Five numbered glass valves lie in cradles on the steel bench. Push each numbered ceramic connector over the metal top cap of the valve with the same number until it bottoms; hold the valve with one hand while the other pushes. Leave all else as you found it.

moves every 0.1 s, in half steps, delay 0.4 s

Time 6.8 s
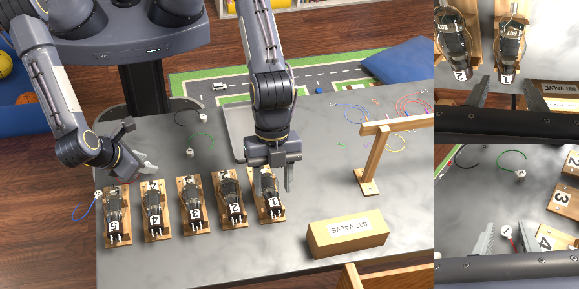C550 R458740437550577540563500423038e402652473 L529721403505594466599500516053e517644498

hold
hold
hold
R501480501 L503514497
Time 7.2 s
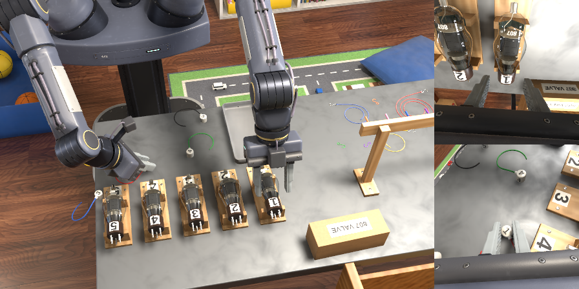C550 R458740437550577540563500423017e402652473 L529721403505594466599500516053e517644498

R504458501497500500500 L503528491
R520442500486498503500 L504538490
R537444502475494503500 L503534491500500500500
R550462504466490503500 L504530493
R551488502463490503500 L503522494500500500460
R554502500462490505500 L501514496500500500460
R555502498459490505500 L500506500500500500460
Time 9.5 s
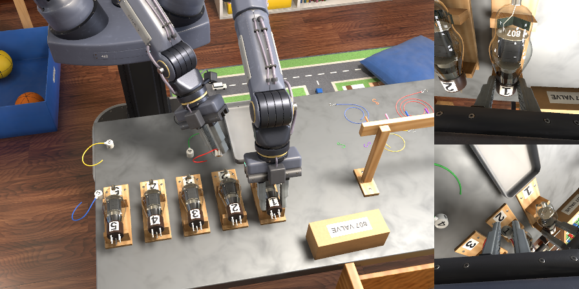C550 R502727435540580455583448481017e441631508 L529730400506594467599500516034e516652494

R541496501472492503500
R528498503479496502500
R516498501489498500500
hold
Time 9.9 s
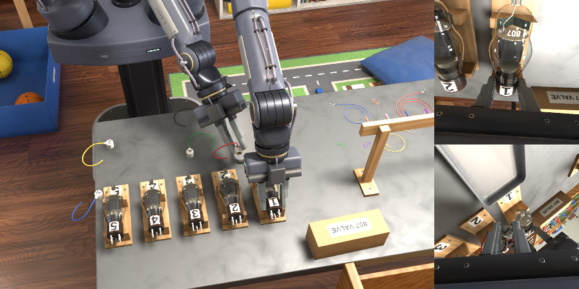C550 R513725435542566437585448502017e456640523 L529730400506594466599500516034e516652494

hold
hold
hold
hold
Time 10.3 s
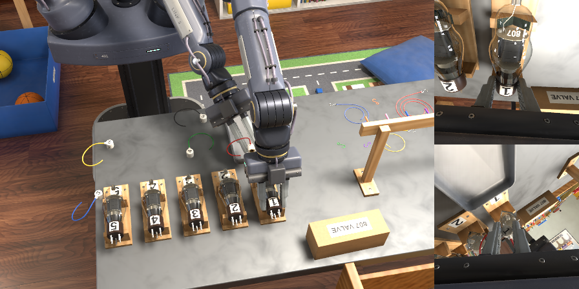C550 R519724435544556430585450514017e463648533 L529730400506594466599500516034e516652494

R503504500
hold
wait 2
R511514500
R520528497
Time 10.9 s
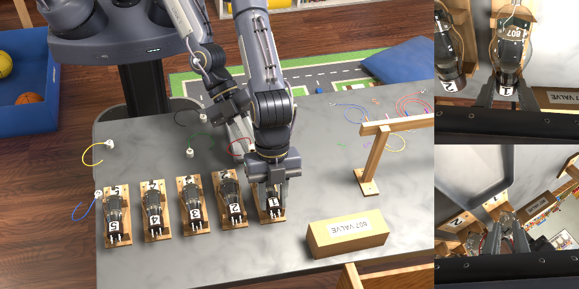C550 R520724435544556430585450514017e463648532 L529730400506594466599500516034e516652494

R523536494500498500500
R523534491
R517522489
R511512489501500501500
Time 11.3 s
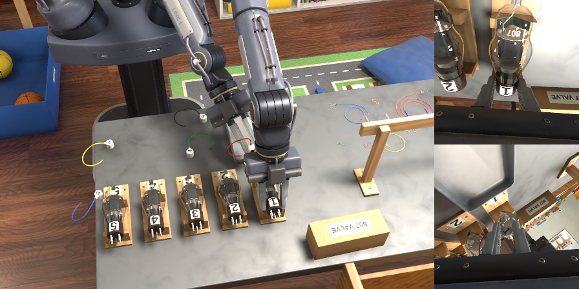C550 R520725435544556430585450514017e463649532 L529730400506594466599500516034e516652494

hold
R503502497
hold
hold
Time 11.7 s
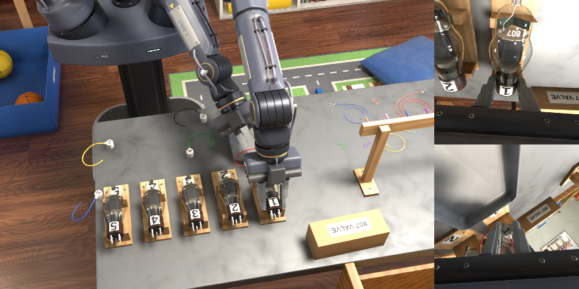C550 R524732433545556430585450514017e465656530 L529730400506594467599500516034e516652494

R506500497499500499500
R506500494497500500500
R506502491
R504502493
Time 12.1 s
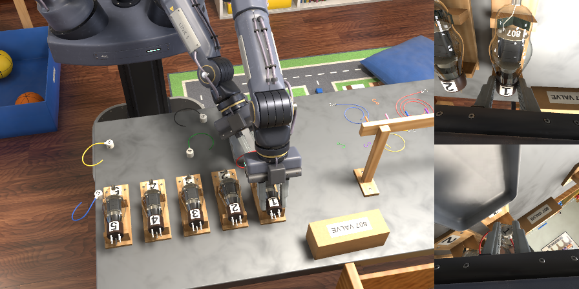C550 R524732432544557431586450514017e465657528 L529730400506594466599500516034e516652494

R504500493
L501502504
hold
hold
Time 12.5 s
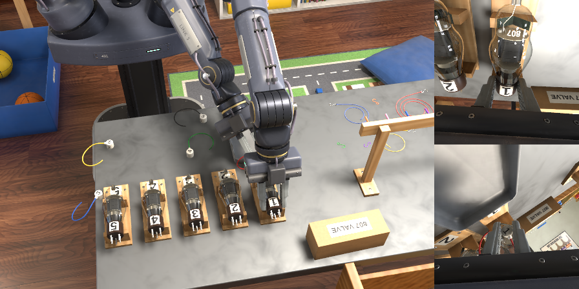C550 R525732431544556430586450515017e465658528 L529730400506594466599500516034e516652494

R504500496 L500502506
R504500493 L500502508
R506500489 L499504510
R504500484 L499504513
R505500483 L499506516
R505500480 L499508518
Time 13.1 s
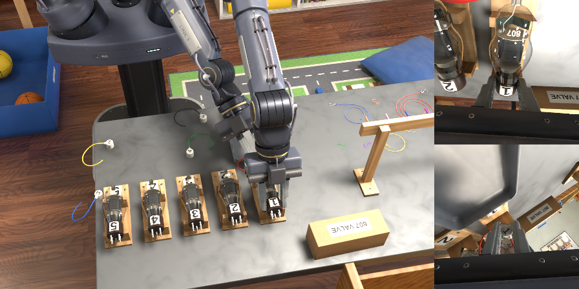C550 R525732430544556430586450515017e465658527 L529730399506594466599500516034e517652494

hold
hold
R504500490 L499508513
R503500494 L500506508
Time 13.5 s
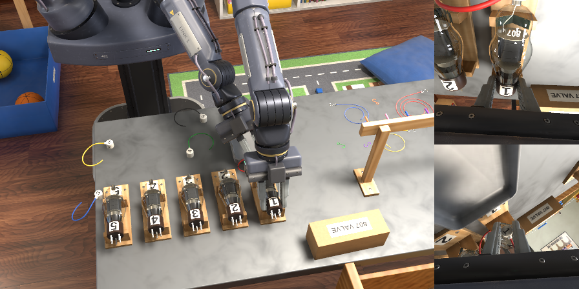C550 R525732429545557431586450515017e464658525 L529730400506593464599500516034e517651495

R503500500 L501504504
R503500503 L501502501
R501502504
L501500499
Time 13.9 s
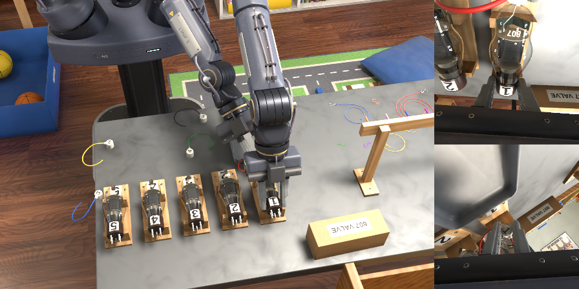C550 R525732429545557431586450515017e464658525 L529730400506593464599500516034e517651495

hold
hold
R501502504500500500517 L501500499500500500519
hold
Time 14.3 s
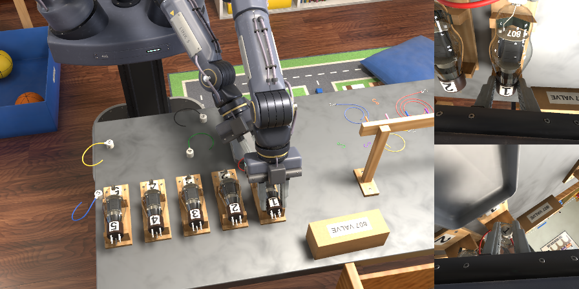C550 R525732429545556430586450515017e465659526 L529730400506594467599500516034e516652494

hold
hold
hold
hold
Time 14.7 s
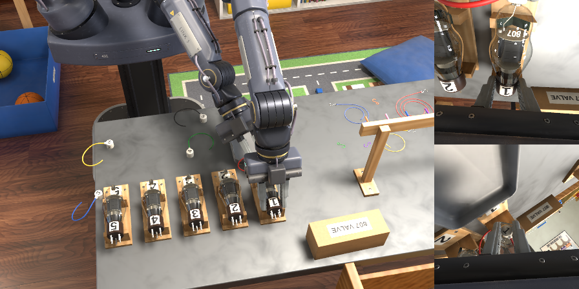C550 R525732429545556430585450515018e465659526 L529730400506594467599500517034e516652494

R500496520500500500519
R492488534
R466474529504500504500
R435466506509498508500 L501498504499500501485
R415458484511496511500 L500484508
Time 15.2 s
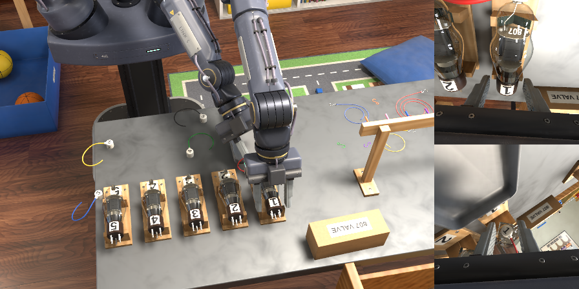C550 R525732429545556430585450515034e465658526 L529730399506594467599500516053e516653493

R406458467513494513500 L497464514500500500500
R406460461514494514500 L489440526506500500500
R403458458514494514500 L479422536511500503500
R403456458514494514500 L465416547521502504500
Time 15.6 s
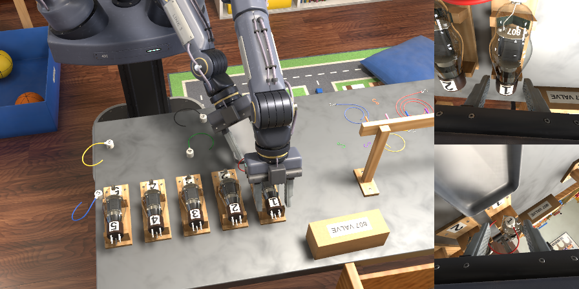C550 R520728434544558431586451514053e461647528 L529730399506594467599500516053e516653494

R402456457514494514500 L450426557530502504500
R403460458514496514500 L440448561537502505500
R405460460513496513500 L438468566538500507500
R408458460513494513500 L438486566538500507500
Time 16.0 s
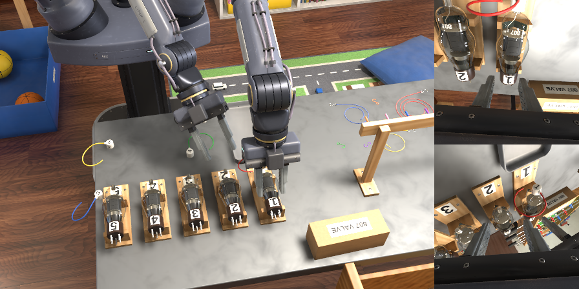C550 R499718426541568439590458513053e443629512 L527719404505595470599500517038e516644497

R403456458514494514500 L436496566538500507500
R406458461514496514500 L436508566538502507500
R405458460513496513500 L436516568541502507500
R405458460513496513500 L436526568541502507500
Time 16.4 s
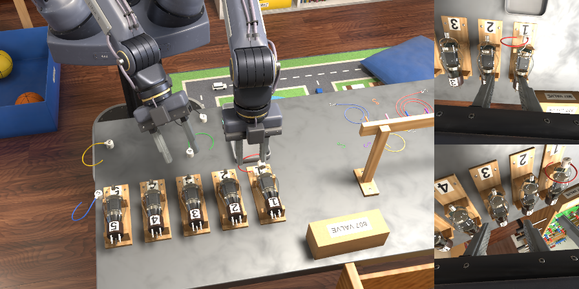C550 R479709418536577448593466513053e421621501 L515707415502600492599500515038e510638498

R402458460513494513500 L436536566538500507500
R409460464513494513500 L437552564538500507500
R412460464513496513500 L438564563538502507500
R435470472510498510500 L447574554533502507500
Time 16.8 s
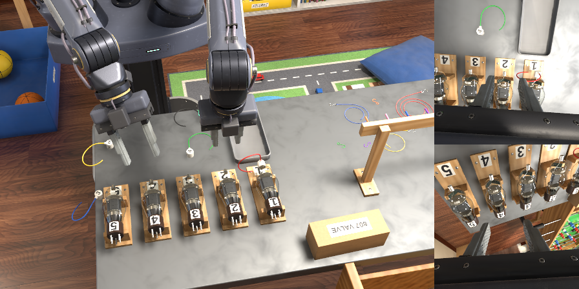C550 R461701410531584456595472513053e405619495 L504707426498599514599500515038e505639496

R457482483507498507500 L458574546526500505500
R480490495 L472564534518500504500
L483544520511500503500
R501500501 L493522510
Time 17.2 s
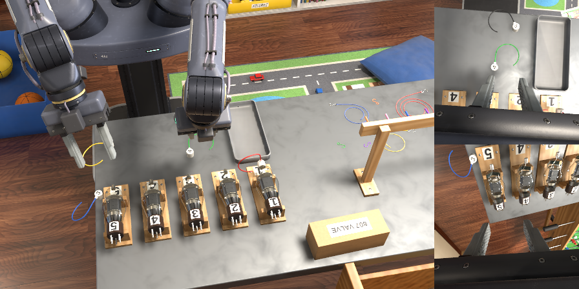C550 R439691401524591466597480515053e395621491 L489717440494590544599500514038e500646492

hold
L501502504
hold
hold
